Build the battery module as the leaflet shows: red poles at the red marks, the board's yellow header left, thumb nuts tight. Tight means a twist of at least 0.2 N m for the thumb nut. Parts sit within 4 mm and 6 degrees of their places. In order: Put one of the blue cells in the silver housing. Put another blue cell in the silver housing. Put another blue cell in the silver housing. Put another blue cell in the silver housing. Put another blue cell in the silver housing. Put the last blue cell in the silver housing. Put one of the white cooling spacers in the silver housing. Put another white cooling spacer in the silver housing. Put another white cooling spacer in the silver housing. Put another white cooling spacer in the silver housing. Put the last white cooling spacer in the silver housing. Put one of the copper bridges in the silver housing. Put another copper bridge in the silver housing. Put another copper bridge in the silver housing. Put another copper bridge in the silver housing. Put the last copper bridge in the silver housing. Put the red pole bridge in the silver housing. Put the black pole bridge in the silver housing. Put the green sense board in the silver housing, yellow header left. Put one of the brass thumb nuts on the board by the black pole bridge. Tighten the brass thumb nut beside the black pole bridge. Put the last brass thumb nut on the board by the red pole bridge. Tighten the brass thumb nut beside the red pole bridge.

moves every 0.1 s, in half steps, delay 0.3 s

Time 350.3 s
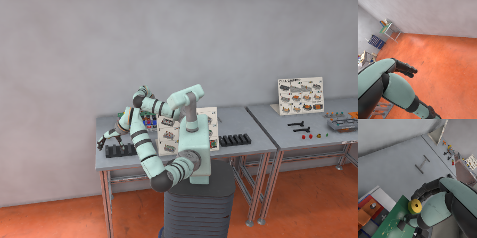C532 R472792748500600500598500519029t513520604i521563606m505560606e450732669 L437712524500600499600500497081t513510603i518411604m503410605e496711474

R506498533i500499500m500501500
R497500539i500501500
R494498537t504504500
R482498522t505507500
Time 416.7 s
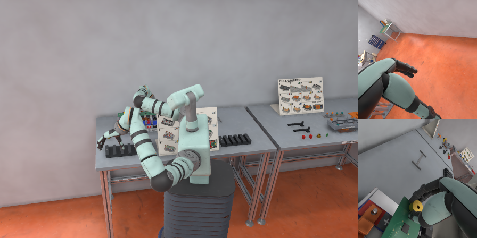C532 R472793751500600500600500510015t510529603i521553605m506561605e451734675 L437712525500600499600500497081t513510603i518411604m503410605e496711474

R502494497500500500500
hold
R503496492t503521489m499482492
Rt496517491i498487495m499483494
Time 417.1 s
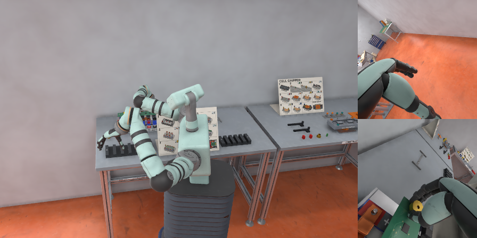C532 R472793751500600500599500510015t512530603i520553605m506561605e451734675 L437712525500600499600500497081t513510603i518411604m503410605e496711474

Rt495510495
R495494489i499487495
Rt496507496i499489496m500486495
Rt494495501i500497498m500492497
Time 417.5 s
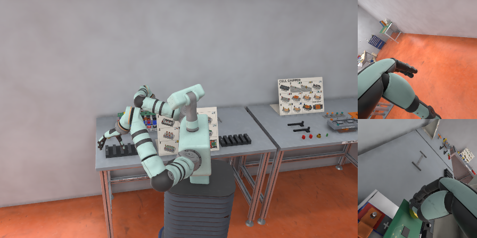C532 R473794752500600500600500510000t522545598i519550604m505557604e451734675 L437711525499600499600501497081t513510603i518411604m503410605e496711474

Rt491480506i500506501m501500500
Rt491473507i500510501m500503500
Rt489469507m500504500
Rt487465506
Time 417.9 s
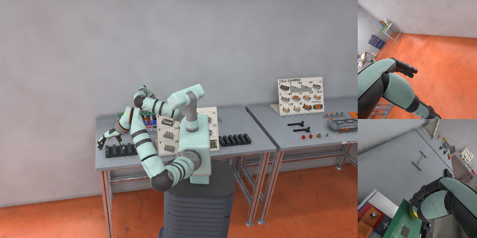C532 R473793752500600500600500510000t522544597i519551604m505557605e451734675 L437712525500600499600500497081t513510603i518411604m503410605e496711474

Rt487471502m500502500
Rt497494500i500501500m500499500
Rt502505500m500497500
hold
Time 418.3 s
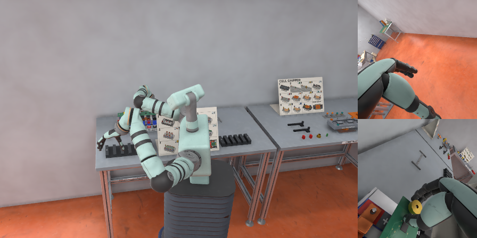C532 R472793750500600500600500510038t511512604i520561606m505564605e451734675 L437712524500600500600500497081t513510603i518411604m503410605e496711474

Rt503507500m500496499
hold
hold
Rm500497499
